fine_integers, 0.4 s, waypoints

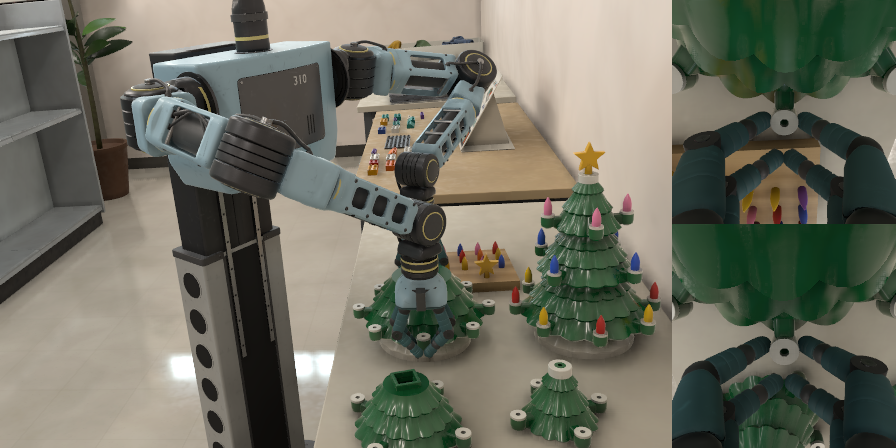R 414 -19 822, 0 0 -100, 81 59 0, 21, tips 19 -18 129, 19 19 130, -19 8 127, -19 -8 127. L 252 204 829, 0 0 -100, -81 -59 0, 19, tips 19 18 130, 19 -18 130, -19 -7 127, -19 7 127. Base. Camera 1024 -825 1406, -66 67 -33, 73 67 -9
41449,-1905,82205,14239,27993,-58,2149,1869,-1832,12925,1857,1937,13000,-1857,826,12651,-1857,-839,12663,25212,20430,82943,-27994,14241,-34,1945,1885,1763,12977,1857,-1801,13049,-1857,-733,12708,-1857,691,12706,0,0,0

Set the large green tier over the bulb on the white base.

41196,-3050,86285,14661,27761,-68,2252,1869,-1936,13025,1857,1984,13044,-1857,1749,13000,-1857,-1763,13012,29784,21683,87787,-28191,13880,-53,1654,1884,1643,12934,1857,-1670,13014,-1857,-1330,12854,-1857,1344,12851,-3,6,-2
